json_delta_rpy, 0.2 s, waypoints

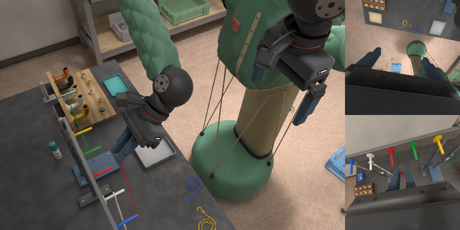R 769 348 1217, 70 4 -71, 6 -100 0, 15. L 485 498 1421, 0 0 -100, 0 -100 0, 110. Camera 833 745 1827, -29 -56 -77, -89 45 1

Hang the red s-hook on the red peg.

{"right": {"position": {"x": 2.1, "y": 16.2, "z": 0.0}, "rotation": {"roll": 0.1, "pitch": -0.1, "yaw": 0.3}, "grip": 0.10}, "left": {"position": {"x": -0.5, "y": 0.1, "z": 0.4}, "rotation": {"roll": 0.0, "pitch": -0.1, "yaw": 0.0}}}
